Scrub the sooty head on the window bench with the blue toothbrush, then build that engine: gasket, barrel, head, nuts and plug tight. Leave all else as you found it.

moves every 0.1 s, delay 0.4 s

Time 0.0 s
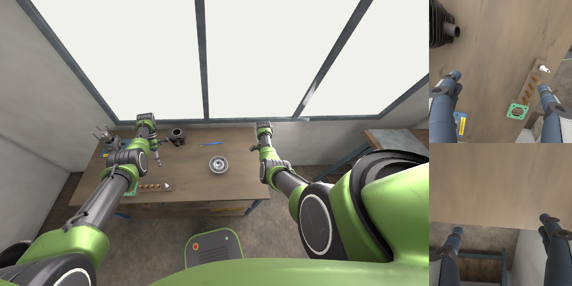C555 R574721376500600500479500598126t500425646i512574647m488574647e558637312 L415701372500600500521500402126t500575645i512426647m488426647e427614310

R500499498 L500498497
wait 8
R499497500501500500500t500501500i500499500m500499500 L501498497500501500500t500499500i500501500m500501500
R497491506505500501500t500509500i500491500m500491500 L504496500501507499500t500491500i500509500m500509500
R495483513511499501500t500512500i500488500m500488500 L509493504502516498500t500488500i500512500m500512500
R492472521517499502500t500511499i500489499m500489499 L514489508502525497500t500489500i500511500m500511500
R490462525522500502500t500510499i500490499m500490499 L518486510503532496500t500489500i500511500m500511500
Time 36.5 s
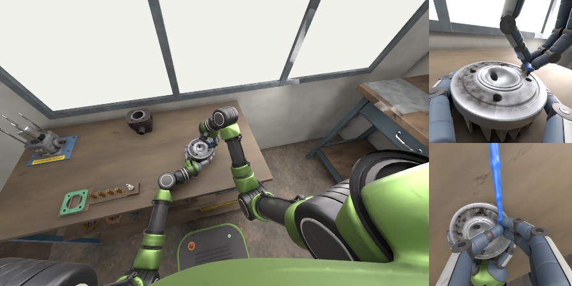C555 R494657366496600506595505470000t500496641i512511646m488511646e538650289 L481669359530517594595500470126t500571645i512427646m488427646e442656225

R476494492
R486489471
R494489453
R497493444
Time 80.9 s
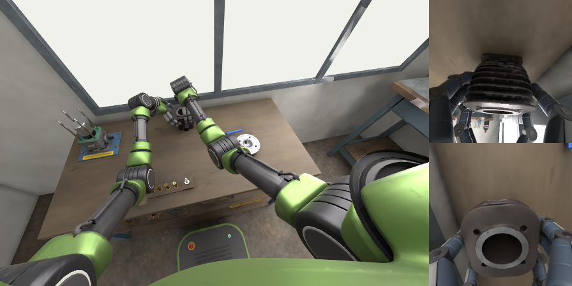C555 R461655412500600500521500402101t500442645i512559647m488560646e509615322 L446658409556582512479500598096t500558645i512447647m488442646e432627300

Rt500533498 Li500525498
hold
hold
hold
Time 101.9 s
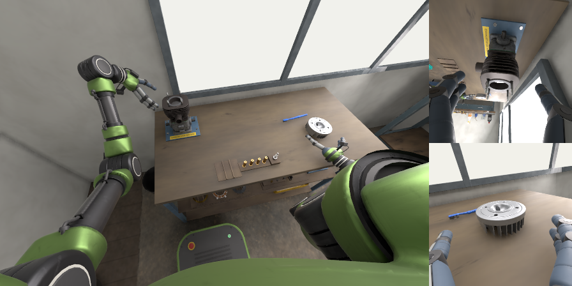C555 R650665374514517598599503486126t500411637i512588638m488588638e585647276 L429614399556582512478500598120t500569645i512432647m488433647e421618306

hold
R498498499
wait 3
R499501508
R500503518
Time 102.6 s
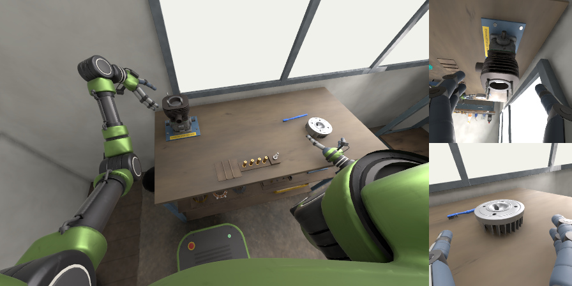C555 R650665374513518598599504486126t500411637i512588638m488588638e585647276 L429614399556582512478500598120t500569645i512432647m488433647e421618306

R502506530
R503507536500501500500
R504507538
R503506535
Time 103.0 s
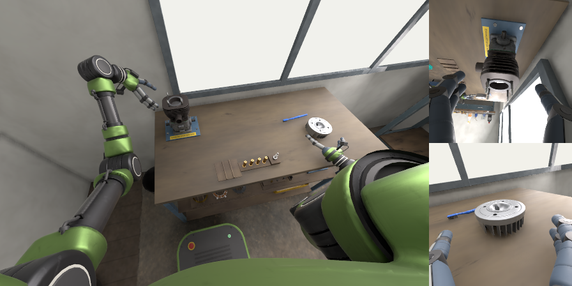C555 R650666377513517598599504486126t500411637i512588638m488588638e586647277 L429614399556582512478500598120t500569645i512432647m488433647e421618306

R503504527500500500500
R501503518
R501501509
hold
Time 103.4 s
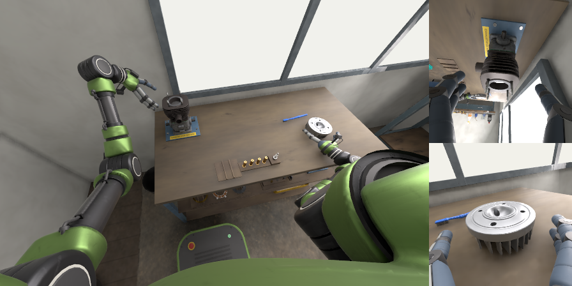C555 R651669390514517597599504485126t500411637i512588638m488588638e591642285 L429614399556582512478500598120t500569645i512432647m488433647e421618306

hold
R499498499
hold
Rt500505503i500495503m500495503
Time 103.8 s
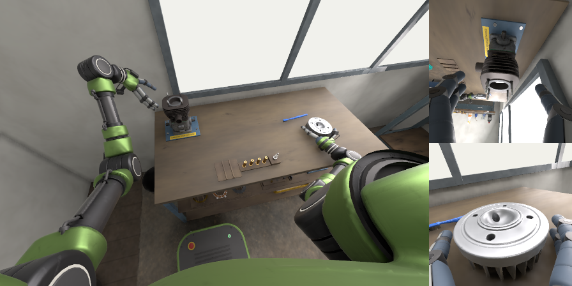C555 R652670395514517597599504485126t500411637i512588638m488588638e594639289 L429614398556582512478500598120t500569645i512432647m488433647e421618306

Rt500512508i500487508m500487508
Rt500512508
Rt500512505i500489505m500488505
Rt500514502i500489502m500488502
Rt500503501i500497501m500489501
Rt500510505i500494503m500489504
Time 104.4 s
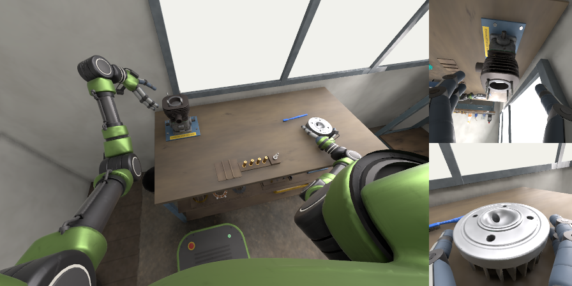C555 R652670395514517597599504485126t500418642i512581643m488580643e594639289 L429614398556582512478500598120t500569645i512432647m488433647e421618306

Rt500524508i500483506m500479506
Rt500538508i500474507m500471507
Rt500536506m500469506
Ri500474506
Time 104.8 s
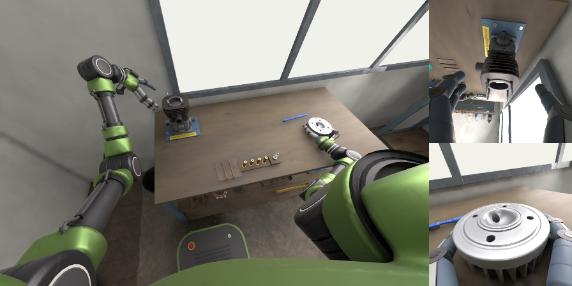C555 R652670395514517597599504485126t500425645i512574646m488572645e594639289 L429614398556582512478500598120t500569645i512432647m488433647e421618306

Rt500533506i500473507m500467506
hold
hold
R499496499
R499492499
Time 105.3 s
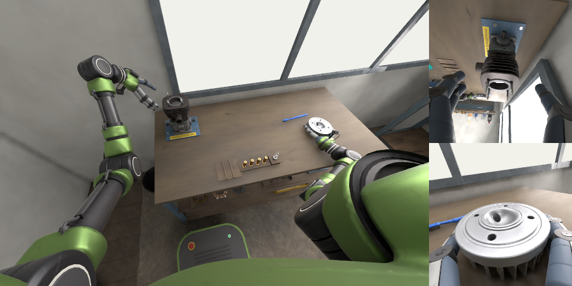C555 R652670395514517597599504485126t500429647i512574646m488573646e594639289 L429614399556582512478500598120t500569645i512432647m488433647e421618306

R499486499
R500480499
R499479499
R499480498
R499486498
hold
